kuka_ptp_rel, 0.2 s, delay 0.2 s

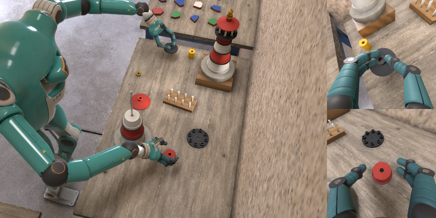R joints 73 50 -78 84 53 -23 121, 640 -88 71, 59 49 -64, 64 -77 0, 69, tips 0 -44 145, 12 43 147, -12 42 147. L joints 9 58 11 88 -100 51 -141, 514 512 87, 71 -24 -66, -51 -82 -26, 13, tips 0 16 145, 12 -12 145, -12 -18 147. Torso joints 468. Base. Camera 730 -881 1504, -9 57 -82, 97 22 4

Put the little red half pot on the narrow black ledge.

R: GRIP(70.0)
L: PTP_REL {A1 0.43, A2 2.54, A3 0.85, A4 6.01, A5 0.57, A6 2.99, A7 4.42}
L: GRIP(0.0)
L: SET_middle({middle_x 0.0, middle_y 0.9, middle_z 0.1})
